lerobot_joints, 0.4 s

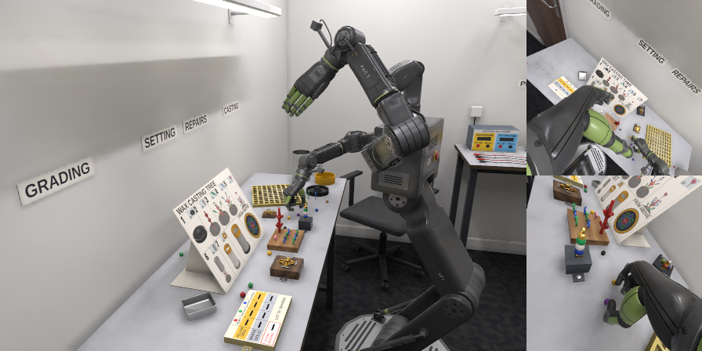R joints 73 11 -92 83 83 -45 1, 424 132 30, -17 5 -98, 30 95 0, 18, tips 17 23 106, 17 70 107, 7 43 75, -10 40 66, -21 39 60. L joints 55 129 3 104 125 -98 107, 230 409 558, 61 -50 -62, -29 -86 42, 96, tips 15 12 123, 21 -106 124, 4 -106 125, -13 -107 122, -28 -104 102. Torso joints 449. Base. Camera -387 1381 697, 59 -74 -32, -79 -61 -3
{"right_j1.pos": 72.8, "right_j2.pos": 10.6, "right_j3.pos": -92.4, "right_j4.pos": 83.4, "right_j5.pos": 83.3, "right_j6.pos": -45.4, "right_j7.pos": 0.9, "right_grip.pos": 19, "right_thumb_x.pos": 17.1, "right_thumb_y.pos": 23.5, "right_thumb_z.pos": 106.2, "right_index_x.pos": 17.3, "right_index_y.pos": 70.4, "right_index_z.pos": 107.3, "right_middle_x.pos": 6.6, "right_middle_y.pos": 43.4, "right_middle_z.pos": 74.6, "right_ring_x.pos": -9.7, "right_ring_y.pos": 40.0, "right_ring_z.pos": 65.8, "right_little_x.pos": -21.1, "right_little_y.pos": 39.4, "right_little_z.pos": 60.0, "left_j1.pos": 55.0, "left_j2.pos": 128.8, "left_j3.pos": 3.3, "left_j4.pos": 104.3, "left_j5.pos": 125.0, "left_j6.pos": -98.2, "left_j7.pos": 106.6, "left_grip.pos": 100, "left_thumb_x.pos": 15.0, "left_thumb_y.pos": 12.0, "left_thumb_z.pos": 123.1, "left_index_x.pos": 21.1, "left_index_y.pos": -105.6, "left_index_z.pos": 124.2, "left_middle_x.pos": 4.0, "left_middle_y.pos": -106.2, "left_middle_z.pos": 125.3, "left_ring_x.pos": -12.6, "left_ring_y.pos": -106.9, "left_ring_z.pos": 121.5, "left_little_x.pos": -28.1, "left_little_y.pos": -104.4, "left_little_z.pos": 102.2, "t1.pos": 449.0, "forward.pos": 0.0, "left.pos": 0.0, "turn_left.pos": 0.0}

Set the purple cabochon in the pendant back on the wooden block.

{"right_j1.pos": 72.7, "right_j2.pos": 14.8, "right_j3.pos": -94.1, "right_j4.pos": 94.9, "right_j5.pos": 56.6, "right_j6.pos": -47.7, "right_j7.pos": 42.4, "right_grip.pos": 19, "right_thumb_x.pos": 17.3, "right_thumb_y.pos": 23.4, "right_thumb_z.pos": 106.5, "right_index_x.pos": 17.1, "right_index_y.pos": 70.6, "right_index_z.pos": 107.4, "right_middle_x.pos": 6.6, "right_middle_y.pos": 43.5, "right_middle_z.pos": 74.7, "right_ring_x.pos": -9.8, "right_ring_y.pos": 40.1, "right_ring_z.pos": 65.0, "right_little_x.pos": -21.0, "right_little_y.pos": 39.1, "right_little_z.pos": 59.3, "left_j1.pos": 55.1, "left_j2.pos": 128.8, "left_j3.pos": 3.3, "left_j4.pos": 104.3, "left_j5.pos": 125.0, "left_j6.pos": -98.2, "left_j7.pos": 106.6, "left_grip.pos": 100, "left_thumb_x.pos": 15.0, "left_thumb_y.pos": 11.9, "left_thumb_z.pos": 123.1, "left_index_x.pos": 21.1, "left_index_y.pos": -105.6, "left_index_z.pos": 124.2, "left_middle_x.pos": 4.0, "left_middle_y.pos": -106.2, "left_middle_z.pos": 125.3, "left_ring_x.pos": -12.6, "left_ring_y.pos": -106.9, "left_ring_z.pos": 121.5, "left_little_x.pos": -28.2, "left_little_y.pos": -104.4, "left_little_z.pos": 102.2, "t1.pos": 449.2, "forward.pos": 0.0, "left.pos": 0.0, "turn_left.pos": 0.0}
